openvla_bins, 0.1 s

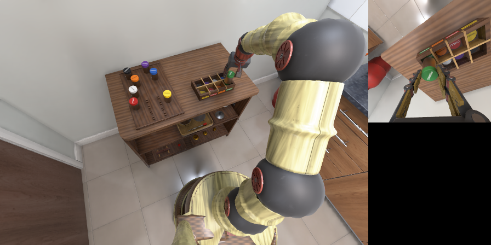R 262 -274 892, 3 13 99, -99 -10 4, 43. Camera 1536, 0 -47 -88

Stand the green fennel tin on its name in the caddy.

128 129 130 128 128 128 69
